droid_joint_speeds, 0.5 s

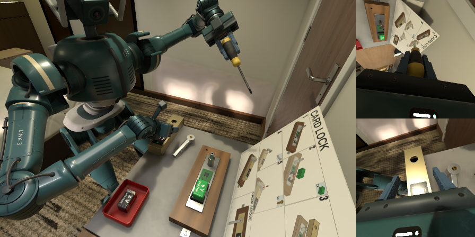R joints 64 36 -81 122 -89 44 -26, 304 64 65, -17 80 -58, 98 20 -1, 80. L joints 133 71 -97 121 -84 62 161, 463 219 353, 71 -39 -58, 70 40 59, 29. Torso joints 264. Base. Camera 673 -367 524, -47 65 -59, 81 59 1

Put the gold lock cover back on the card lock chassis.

[-0.07, -0.08, -0.06, -0.08, -0.09, -0.05, -0.03, 0.27, 0.00, 0.00, 0.00, 0.00, 0.00, 0.00, 0.00, 1.00, 0.000, 0.000, 0.000, 0.000]
